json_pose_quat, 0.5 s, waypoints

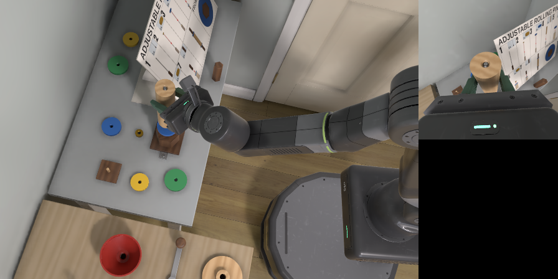R 700 -191 271, 61 -54 -59, -66 -75 0, 45. Camera 634 228 1132, -5 -35 -94, -99 -7 8
{"arm": {"position": [0.700, -0.191, 0.271], "rotation": [0.161, 0.833, -0.315, 0.426], "gripper": 0.045}}

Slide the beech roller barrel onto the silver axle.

{"arm": {"position": [0.700, -0.190, 0.239], "rotation": [0.160, 0.833, -0.315, 0.425], "gripper": 0.035}}
